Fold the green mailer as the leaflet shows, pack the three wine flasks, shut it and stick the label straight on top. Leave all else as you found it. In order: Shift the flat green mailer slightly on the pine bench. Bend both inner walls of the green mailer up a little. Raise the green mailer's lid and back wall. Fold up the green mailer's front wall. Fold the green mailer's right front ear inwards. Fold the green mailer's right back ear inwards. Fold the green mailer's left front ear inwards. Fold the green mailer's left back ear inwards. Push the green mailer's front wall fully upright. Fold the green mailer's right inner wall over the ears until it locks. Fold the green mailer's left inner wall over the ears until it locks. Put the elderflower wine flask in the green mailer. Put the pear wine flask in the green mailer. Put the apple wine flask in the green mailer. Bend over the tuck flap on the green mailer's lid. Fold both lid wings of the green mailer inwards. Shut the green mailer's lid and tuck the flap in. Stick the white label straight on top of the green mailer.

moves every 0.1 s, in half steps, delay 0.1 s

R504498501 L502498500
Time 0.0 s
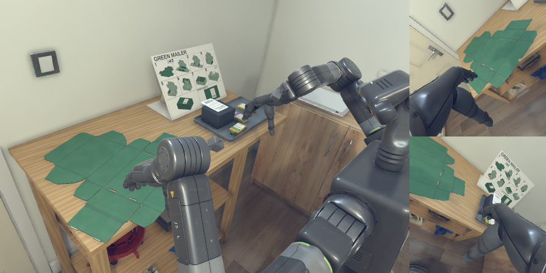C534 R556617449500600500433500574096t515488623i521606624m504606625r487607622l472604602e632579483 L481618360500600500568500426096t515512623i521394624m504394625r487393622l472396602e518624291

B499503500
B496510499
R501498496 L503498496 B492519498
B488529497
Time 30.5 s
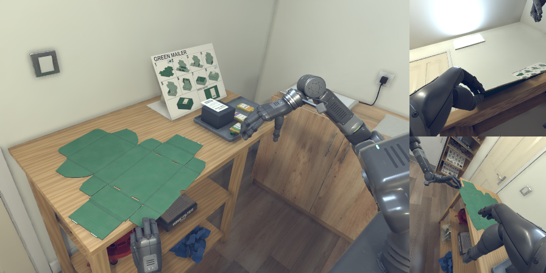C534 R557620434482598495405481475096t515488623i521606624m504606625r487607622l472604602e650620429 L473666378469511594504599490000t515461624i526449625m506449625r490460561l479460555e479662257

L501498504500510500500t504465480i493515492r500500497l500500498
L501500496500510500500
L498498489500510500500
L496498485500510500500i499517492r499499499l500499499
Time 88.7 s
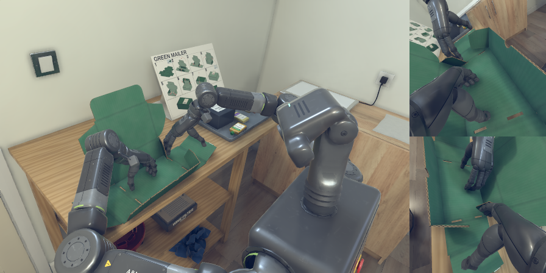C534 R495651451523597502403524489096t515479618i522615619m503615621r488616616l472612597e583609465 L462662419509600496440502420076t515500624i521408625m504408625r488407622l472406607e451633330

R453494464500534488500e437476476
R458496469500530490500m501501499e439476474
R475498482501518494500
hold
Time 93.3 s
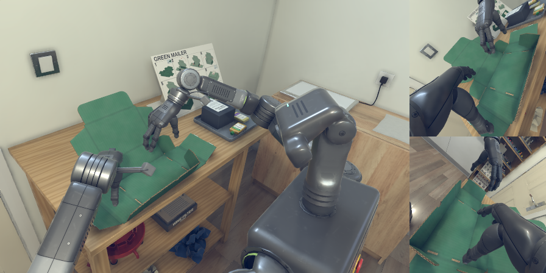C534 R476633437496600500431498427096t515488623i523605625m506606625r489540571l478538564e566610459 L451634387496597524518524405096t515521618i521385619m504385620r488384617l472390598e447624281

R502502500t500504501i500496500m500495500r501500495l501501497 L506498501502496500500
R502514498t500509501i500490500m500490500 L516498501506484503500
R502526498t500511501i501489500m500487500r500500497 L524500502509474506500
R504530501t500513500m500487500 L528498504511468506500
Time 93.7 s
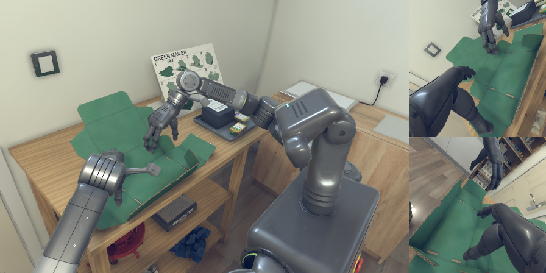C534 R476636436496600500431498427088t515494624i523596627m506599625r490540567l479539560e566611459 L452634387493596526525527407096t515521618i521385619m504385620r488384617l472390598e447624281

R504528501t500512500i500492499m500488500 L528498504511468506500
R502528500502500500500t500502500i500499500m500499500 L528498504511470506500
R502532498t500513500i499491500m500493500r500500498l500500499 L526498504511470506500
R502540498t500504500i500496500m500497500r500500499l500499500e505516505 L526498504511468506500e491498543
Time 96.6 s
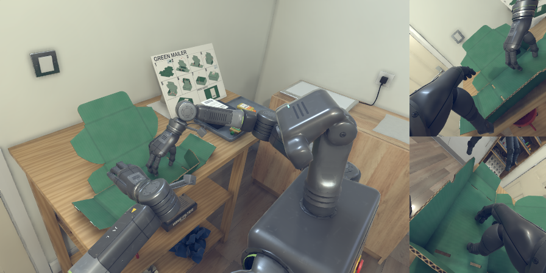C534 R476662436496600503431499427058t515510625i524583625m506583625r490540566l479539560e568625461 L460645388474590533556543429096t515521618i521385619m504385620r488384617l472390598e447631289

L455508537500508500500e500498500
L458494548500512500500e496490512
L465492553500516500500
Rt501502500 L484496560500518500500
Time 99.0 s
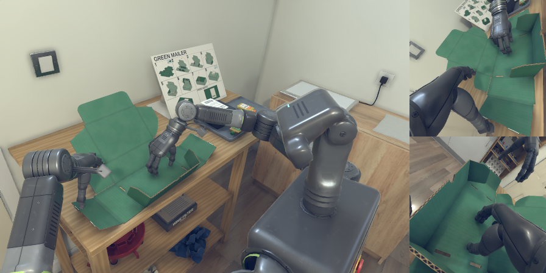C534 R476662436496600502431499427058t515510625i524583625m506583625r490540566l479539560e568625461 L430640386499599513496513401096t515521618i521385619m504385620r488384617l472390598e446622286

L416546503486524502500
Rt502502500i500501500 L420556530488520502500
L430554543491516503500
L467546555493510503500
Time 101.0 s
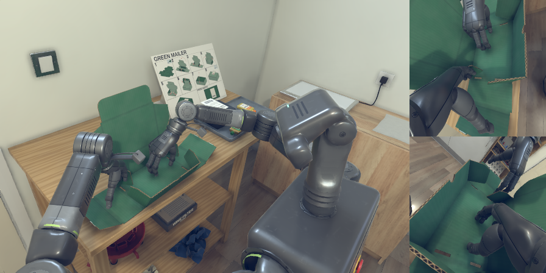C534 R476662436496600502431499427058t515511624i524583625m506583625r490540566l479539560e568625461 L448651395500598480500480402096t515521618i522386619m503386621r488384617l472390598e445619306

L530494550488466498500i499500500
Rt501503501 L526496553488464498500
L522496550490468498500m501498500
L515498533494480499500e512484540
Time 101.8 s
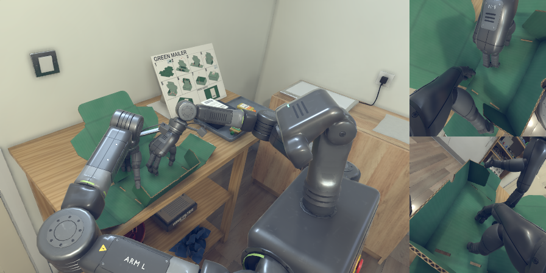C534 R476662436496600503431499427057t515511625i523583625m506583625r490540566l479539560e568625461 L457650409511595469534467412096t515521618i521385619m505384620r488384617l472389598e448613326

R502518500 Lm500500499
L500500500
hold
L500500500
hold
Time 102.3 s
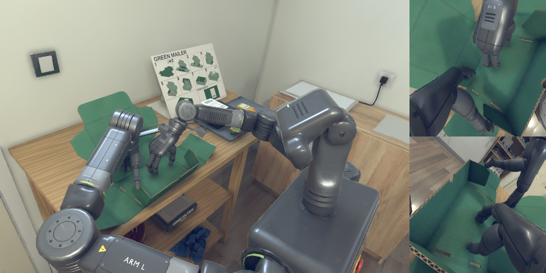C534 R476662436496600503431499427057t515511624i523583625m506583625r490540566l479539560e568625461 L457650409511595470533468411096t515521618i521385619m505385620r488384617l472389598e448613326

hold
Rt500501500 L504480486m499499501
L508458473502502500500
L508440473510512502500
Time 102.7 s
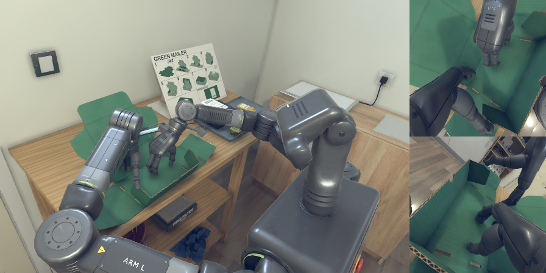C534 R476662437496600502431499427057t516511624i524583625m506583625r490540566l479539560e568625461 L458648407511595470533468411096t515521618i521385619m504384620r488384617l472389598e448613325

L507436481517520505500m500501500
Ri500501500 L504438486524524504500
L500448488524528502500
L494466489525528498500
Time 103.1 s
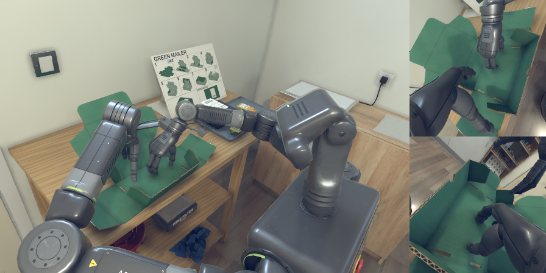C534 R476662436496600502431499427057t515511624i523583625m506583625r490540566l479539560e568625461 L458635403505598483520482404096t515521618i521385619m504385620r488384617l472389598e447610318

L489484490526526492500
L483500491524526488500
Ri501500500 L479510493525526486500
Ri501500501 L479518493523524483500e498540463
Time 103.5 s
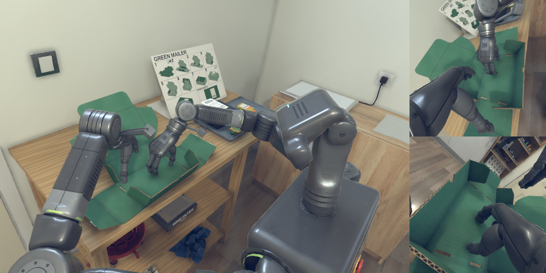C534 R476662436496600502431499427058t515511624i523583625m506583625r490540566l479539560e568625461 L456632402509600500499500400096t515521618i521385619m504385620r488384617l472389598e445616309

L477524492521524481500
L477526494521524481500
Rt499502501i500501500 L477530494521524481500
L477530494523524481500
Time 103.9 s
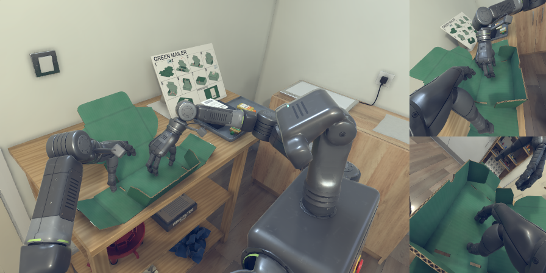C534 R476662436496600502431498427058t515510624i524582626m506583625r490540566l479539560e568625461 L451637401524596513482518403096t515521618i521385619m504385620r488384617l472389598e445625302

L477528494521524481500
L477528494521524481500
Rt500501500 L478530496521524481500
Rt500506500i499497500m500497500r500500499l500500499 L479530495521524481500
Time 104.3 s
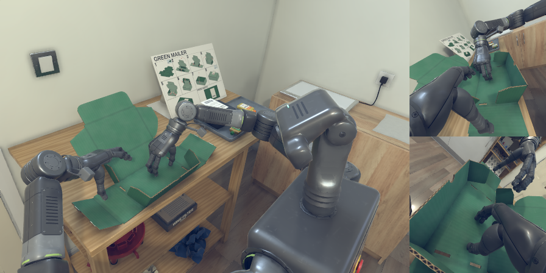C534 R476662436496600502431499427058t515510625i524583626m506583625r490540566l479539560e568625461 L446644400541588523469537413096t515521618i521385619m504385620r488384617l472389598e446635303

Rt501511499i499495499m500494499r500500497l501500497 L480526497521524483500
Rt501514498i499493499m500494499 L488516498512514490500
Rt500511499i500496500m500498500r500500497l501501497
Rt500507499i500500501m500501500r500500497l501500497 L500498500500500500500
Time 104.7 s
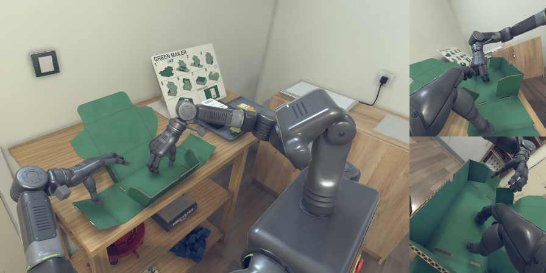C534 R476662437496600502431499427051t516513624i523578625m506577624r490540564l479539557e568625461 L443648399553580527462551423096t515521618i521385619m504385620r488384617l472389598e448641309

Rt500504500i500501500m500503500r500500497l500500498
Rt500503500i500502500m500503500r500500497l500501498
Rt500502501i501503500r499501499
Rl500501500 Lt517489504i501495498m500497500
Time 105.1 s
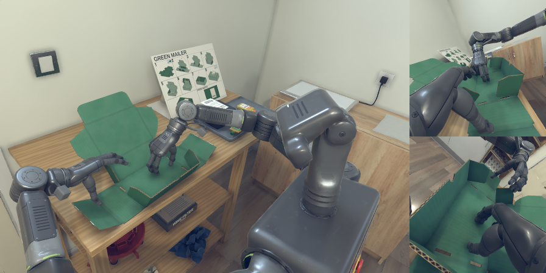C534 R476662437496600502431499427053t515512624i523579625m506580624r491540560l479540554e569625461 L443648399553580527462551423096t515521618i521385619m504385620r488384617l472389598e448641309

Rt500503500r500501501l500500501 Lt549459501i502490495m500487497r499494498l499497498
Lt561426484i504479485m500476492r498486493l496496497
Rl500499501 Lt538406462i505478482m501471486r496480489l492491492
Rr500500501 Lt494413456m501476485r496479485l490491490
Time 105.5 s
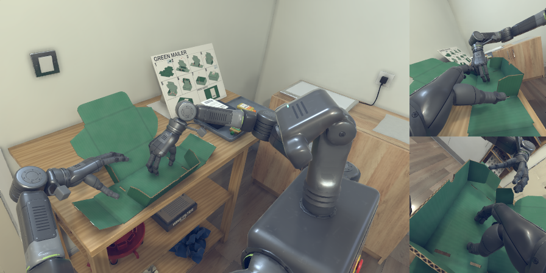C534 R476662436496600502431499427055t515511624i524580625m506581624r490541561l479540555e568625461 L443648399553580527462551422086t575468613i524369609m504365615r486374612l469386595e448641309

Lt476446470i502493493r497487489
Lt477476488i500497496r499493492
Lt490494498l498496495
Rl501500501 L504504503t496498499r500498498
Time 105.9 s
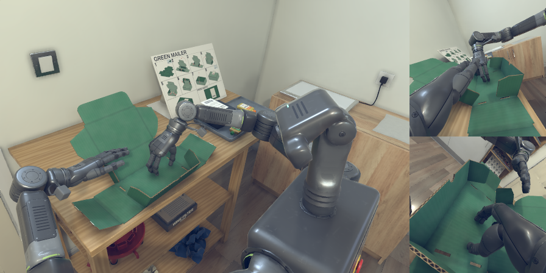C534 R476662436496600502431499427055t515511624i524580625m506581624r490541561l478540555e568625461 L443648399553580527462551422030t558398575i527358598m505347603r483357598l461380589e448641309

Rt500502500i500501500m500501500 L510532514498500498500l499497496
Rr500500501 L514558525497500495500l499498497
Rm500501501l500500501 L511554520
Rt500502501m500501501r500500502 L507534509498500500500l500499498
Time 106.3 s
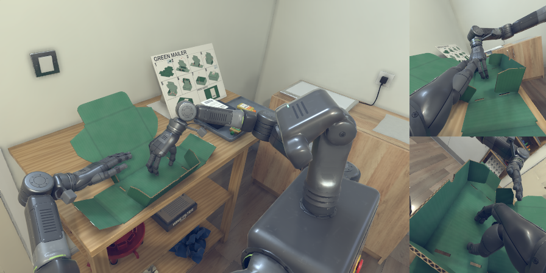C534 R476662436496600502431499427055t515511624i524580625m506581624r490541562l479540556e568625461 L445657403555580526464550422029t556396574i526357597m505347603r483355597l460377586e449645311

Rt500501501l500500501 L504524503l500500499e502504500
Ri500502500l500500501 L506524501498500500500
Rl500500501 L517518495496500497500
L531510487
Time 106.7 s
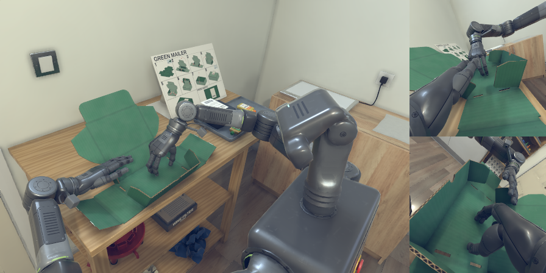C534 R476662436496600502431499427057t515510624i524582625m506582625r490541564l479539557e568625461 L445660403554579527464551422029t556396574i526357597m505347603r483355597l461375583e450646311

Rr500500501 L537510482492502497500
L537512482l499502501
L537516484491500494500l498502501
Rl500500501 L537518484l497502501
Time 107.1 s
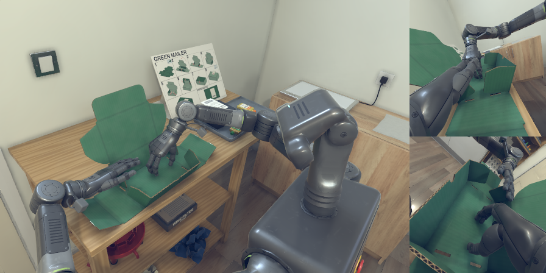C534 R476662436496600502431499427057t515511624i524582625m506582625r490541565l479540558e568625461 L452659400554579527464551422029t556396574i526357597m505347603r483355597l462375583e450648305

L535522485l496503501
L531524487491502492500l496503501
L517518493l495502501
L509516497l495502500
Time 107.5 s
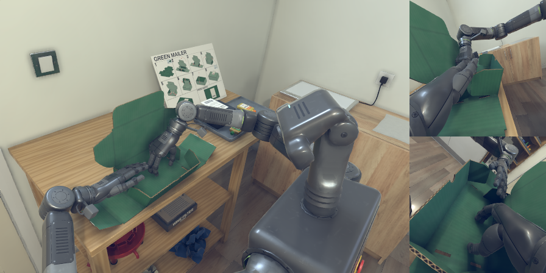C534 R476662436496600502431499427057t514511624i524582625m506582625r490541565l478539559e568625461 L458661397556579526464551422029t556396574i526357597m505347603r483355597l461375582e451651299

Ll496502500
Ll496502500
R504514501 L504516499l497501499
R506494499 Ll497501499
R509472497496502501500 Ll497501499
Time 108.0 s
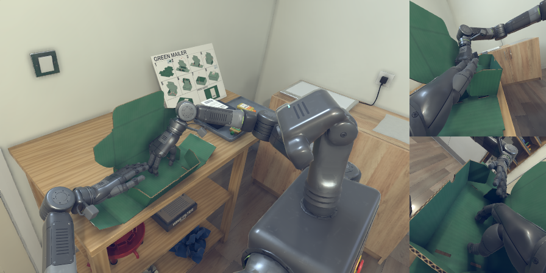C534 R477662436496600502431499427057t514511624i524582625m506582625r490541565l478539559e568625461 L459661397556579526464551422029t556396574i526357597m505347603r483355597l459373580e452651299

R512446498493514505500t501499500m500501500r500499501l501500501 Ll497501499
R517438497493526507500 Ll497501499
R519440497493532507500 Ll497501499
R519446497491534507500e540472515 L504512499492500497500l497502500
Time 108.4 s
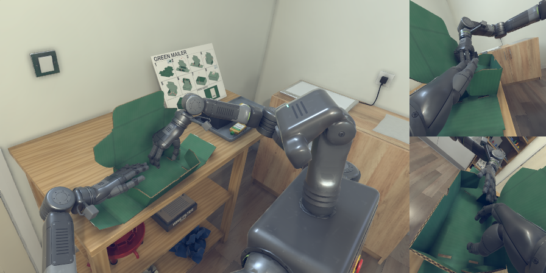C534 R479652436493600499423494437057t515511624i524582625m506583625r490540566l479539560e573622463 L459661397556579526464551422029t556396574i526357597m505347603r483355597l459372578e452651299

R517452495491534507500 Ll497502500e498496502
R515458492493534507500 L504512499l497502500
R514466490494534509500 Ll497502500
R512476486496534510500 Ll498502500
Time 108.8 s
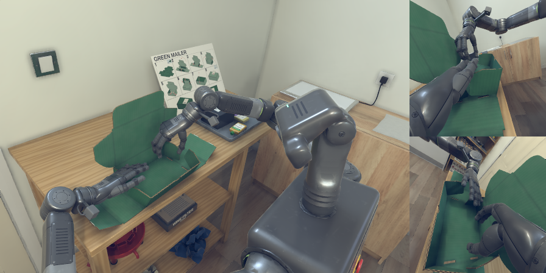C534 R482642434487599496410486460058t515510624i524582625m506583625r490540566l479539560e582616465 L459661397555579526464551422029t556396574i526357597m505347603r483355597l459372578e451651298

R511482480498534512500 Ll498502500
R510484475498532512500 Ll498502501
R510490475500532512500 Ll498502501
R510494473500534512500 Ll498502501
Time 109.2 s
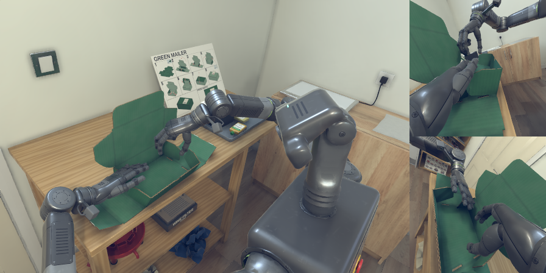C534 R484638430478597499404478483058t515510624i524582625m506583625r490540566l479539560e587613466 L459661397555579526464551422029t556396574i526357597m505347603r483355597l459372578e451651298

R509494471502534514500 Ll498502501
R507494471502532514500 Ll498502501
R507496471502532514500 Ll498502501
R509498471502534514500e469494493 Ll498502501
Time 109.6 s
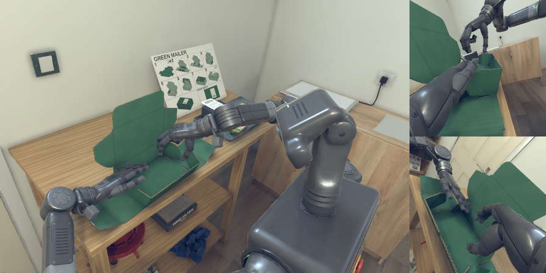C534 R485637424468594507406468507058t515510624i524582625m506583625r490540566l479539560e587612466 L459661397555579526464551422029t556396574i526357597m505347603r483355597l459372578e451651298

R509498471502534514500 Ll497502501
R507494471502534514500 Ll497502501
R507496471500534512500 Ll497502501
R507498471502532512500 Ll498502501
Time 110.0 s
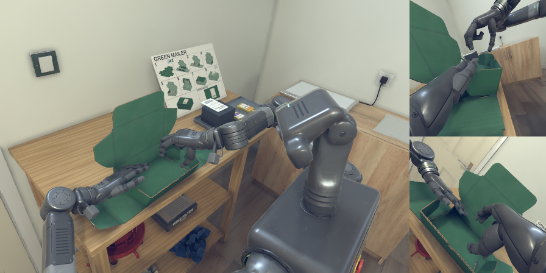C534 R486636418461590517415457530058t515510624i524582625m506583625r490540566l479539560e578612464 L459661397555579526464551422029t556396574i526357597m505347603r483355597l459372578e451651298

R507502471502532512500 Ll498503501
R505508468502532512500
R502526474502526511500e433506465 Ll498502501
R499542480503516507500 Ll498504503
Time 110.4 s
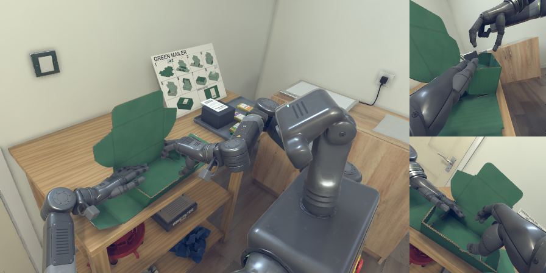C534 R487637412457586528429449548058t515510624i524582625m506583625r490540566l479539560e563612458 L459662397556579525464550421029t556396574i526357597m505347603r483355597l459373578e451651298

R498550486502508502500 Ll498504504
R497550493 Ll498504505
R489534502 Ll498503505
R483516507 Ll499504506
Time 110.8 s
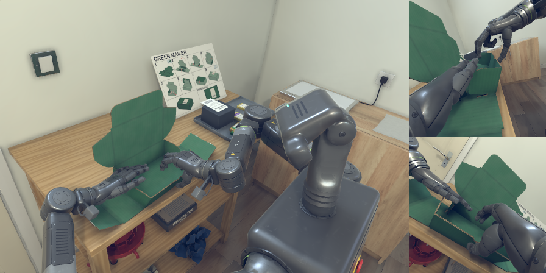C534 R486648410457585531432447551058t515510624i524582625m506583625r490540566l479539560e556617454 L459662397556579525464550421029t556396574i526357597m505347603r483355597l459374579e451651299

R482500513
R481490517 Ll499504506
R481486517e507486505
R483488516 Ll499504506
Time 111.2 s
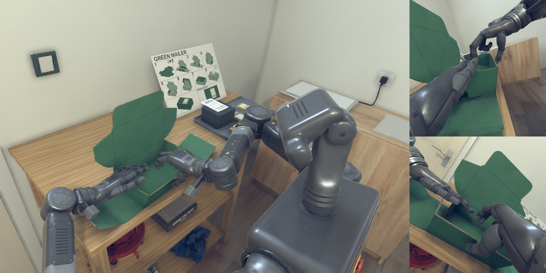C534 R482648413458585531432447551059t515509624i524582625m506583625r490540566l479539560e556618455 L459662397556579525464551422029t556396574i526357597m505347603r483355597l459375581e451651299

R490492511t500502500
Rt500503500
hold
Rt500504500 Ll498505506
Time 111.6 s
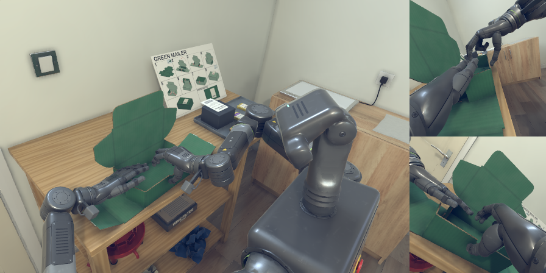C534 R479647414457585531432447551060t515509624i524582625m506583625r490540566l479539560e557617455 L459661397556579526464551422029t556396574i526357597m505347603r483355597l460375582e451651299

L504512499494500497500
Rt500505500 L502518502501500506500l498506507
L497526506508500515500l498507508
L497528506511500518500l499507508
L497528506510500516500l499507508
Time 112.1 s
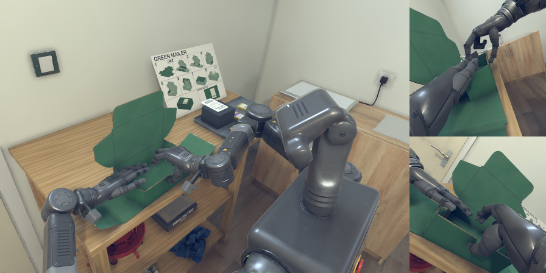C534 R480647414457585531432447551058t515510624i524582625m506583625r490540566l479539560e557617455 L457663398548582532460553426029t556396574i526357597m505347603r483355597l459376584e452652298

Rt500504500 L499526504504500511500
L500522502501500506500t499500500
L502522498t499500501l500506506
Lt500501502l500507506
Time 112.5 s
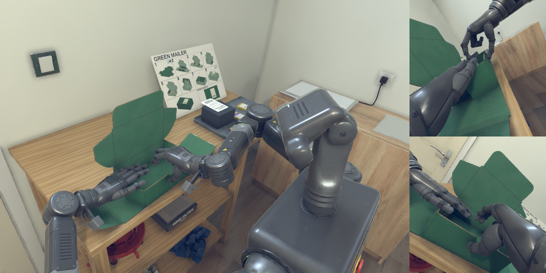C534 R480647414457585531432447551055t515513624i524582625m506583625r490540566l479539560e557617455 L456664399541583539455555430028t553395573i526357597m505347603r483355597l459378586e453653297

Rt500501500 Ll500505505
Rt500499500 Lt501501503
R504498499t500503500i500497500m500497500 Lt502502503l499503503
R516500490t500504500i500495500m500495500 Lt504503503
